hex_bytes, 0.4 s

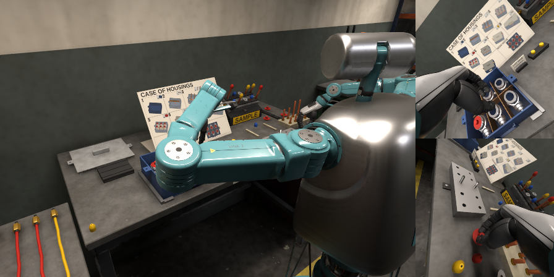R 500 568 1200, 0 100 0, -98 0 18, 5, tips 15 38 124, 21 58 125, 4 56 125. L -38 430 810, 0 100 0, 56 0 -83, 22, tips 15 -28 124, 21 -65 126, 4 -66 126. Base. Camera 1463, 0 47 88, 100 0 0

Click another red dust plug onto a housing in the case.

92A94555080A7FE892FFF800800800800800800800800800800800800800800800C4F800800800800800800800800800800800800
